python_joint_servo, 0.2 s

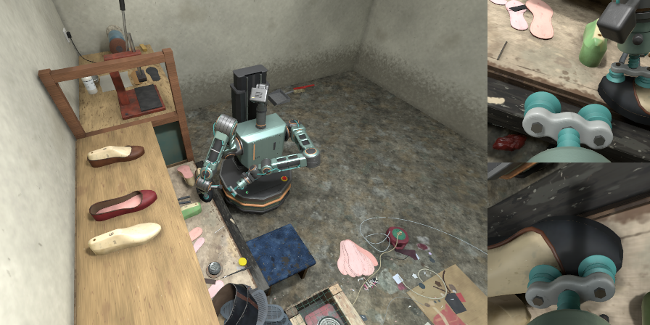R joints 155 4 -47 134 0 -44 49, 233 -461 482, -39 5 -92, 91 -10 -40, 40. L joints 101 -12 83 106 20 30 114, 322 -328 517, 14 -91 -39, -99 -15 -1, 40. Torso joints 122. Camera 1227 -645 1720, -65 29 -71, 41 91 -1
right.servo_j([2.714, 0.078, -0.812, 2.339, 0.005, -0.765, 0.856])
right.gripper.move(0.040)
left.servo_j([1.765, -0.208, 1.442, 1.858, 0.350, 0.524, 1.992])
left.gripper.move(0.040)
torso.move(0.122)

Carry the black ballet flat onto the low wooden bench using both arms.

right.servo_j([2.750, 0.029, -0.798, 2.275, 0.006, -0.893, 0.871])
left.servo_j([1.767, -0.205, 1.435, 1.861, 0.349, 0.521, 1.982])
